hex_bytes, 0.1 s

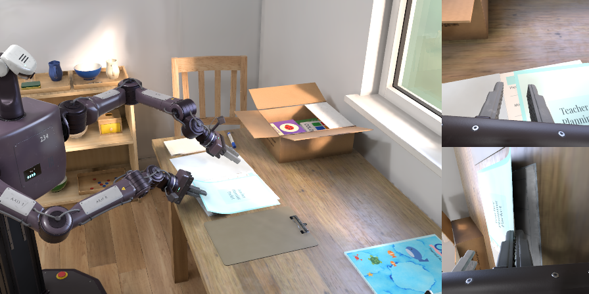R -62 1023 1554, 81 51 29, -48 86 -17, 2. L 61 970 1727, 77 63 8, 10 1 -99, 33. Camera 1056, 0 47 88, 100 0 0

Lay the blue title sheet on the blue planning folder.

7CC7FB8187FF7D67D9FCC81077481681580A7EFC2A
